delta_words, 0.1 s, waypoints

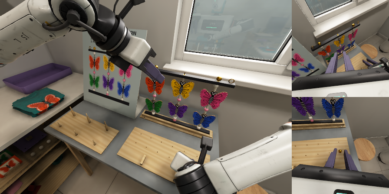R 189 469 196, 38 80 47, 77 0 -64, 30. L 35 180 346, 55 72 43, 62 0 -79, 23. Base. Camera 1252, 0 60 80, 100 0 0

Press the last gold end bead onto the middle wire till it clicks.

R right 5 down 18 away 7 tipaway 0 L right 0 tipaway 0 B500500500
